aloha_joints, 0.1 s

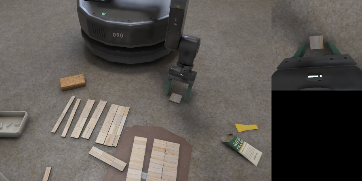R joints 60 102 79 -139 21 2, 294 -413 18, -8 -33 -94, -97 23 0, 76. Torso joints 49. Camera 238 -1070 732, -13 66 -74, 98 20 0
[1.048, 1.782, 1.374, -2.419, 0.363, 0.032, 0.69, 0.049]

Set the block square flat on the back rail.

[1.048, 1.783, 1.373, -2.417, 0.362, 0.030, 0.33, 0.049]
